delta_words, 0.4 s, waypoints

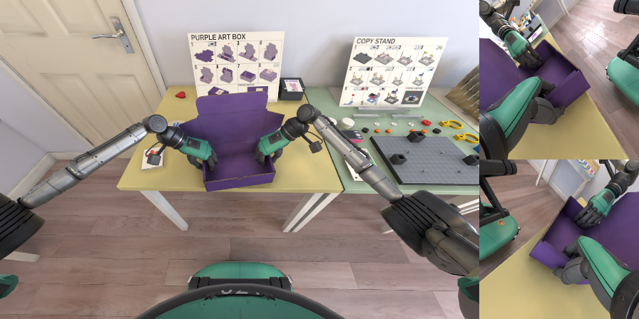R 101 491 353, 1 100 0, -98 1 -18, 4, tips 14 36 124, 17 55 125, 3 57 125, -12 55 120, -29 54 109. L -126 491 331, 1 100 0, -100 1 -1, 4, tips 15 -42 122, 21 -61 125, 4 -60 123, -12 -60 120, -27 -61 109. Base. Head 0 45. Camera 1278, 0 80 61, 100 0 0

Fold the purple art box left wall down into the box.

R left 1 near 2 cw 4 close 4t506528487i503483492m500499500r500495497l500497499 L right 2 away 13 cw 4 close 4t505477489i499516494m501503499r500500500l500500500
